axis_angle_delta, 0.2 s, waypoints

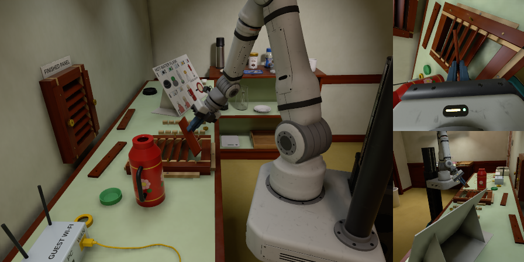R 457 -200 935, 61 17 -77, -49 -69 -54, 6. Base. Camera 107 694 1401, 31 -84 -44, -94 -33 -3

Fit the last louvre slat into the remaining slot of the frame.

position: -2.4 -1.5 -0.4; rotation: 0.68 -0.04 -0.73 9.2; gripper: 0.0
base: 0.0 0.0 0.0
